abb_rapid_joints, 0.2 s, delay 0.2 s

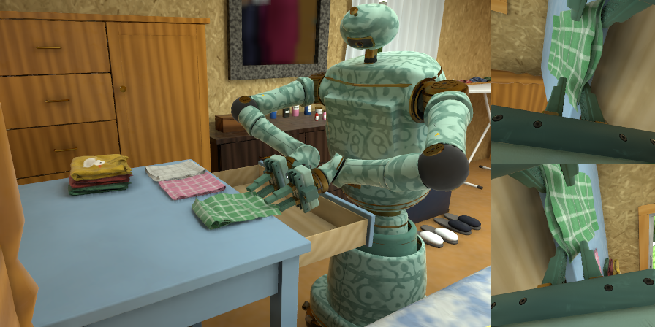R joints 97 10 -116 113 40 -116 65, 561 11 832, 95 11 -31, 31 -1 95, 22. L joints 88 37 -108 126 19 -100 45, 566 105 831, 94 -12 -31, -31 1 -95, 22. Torso joints 192. Base. Camera 1046 801 1204, -48 -82 -30, -86 51 -1
T_ROB_R: MoveAbsJ [97.2,10.1,-116.2,113.1,40.0,-115.7,65.3], vmax, fine, tool0;
T_ROB_R: g_MoveTo 22.1;
T_ROB_L: MoveAbsJ [88.2,37.0,-108.4,125.7,19.0,-100.2,45.2], vmax, fine, tool0;
T_ROB_L: g_MoveTo 21.9;
Set_torso [191.7];
Set_base [0.0,0.0,0.0];

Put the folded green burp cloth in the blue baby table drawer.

T_ROB_R: MoveAbsJ [97.3,10.1,-116.1,113.1,40.0,-115.5,65.2], vmax, fine, tool0;
T_ROB_R: g_MoveTo 12.1;
T_ROB_L: MoveAbsJ [88.2,37.1,-108.4,125.9,19.1,-100.2,45.1], vmax, fine, tool0;
T_ROB_L: g_MoveTo 11.9;
Set_base [0.2,0.1,0.0];
